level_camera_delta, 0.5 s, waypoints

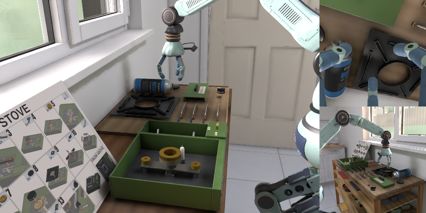R 48 376 1316, -1 100 0, -43 -1 -90, 74, tips 0 -45 147, 39 22 146, -39 23 146. Base. Camera 497, -1 37 93, 100 3 0

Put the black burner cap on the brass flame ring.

R506515628500505499501i501500500m500500500
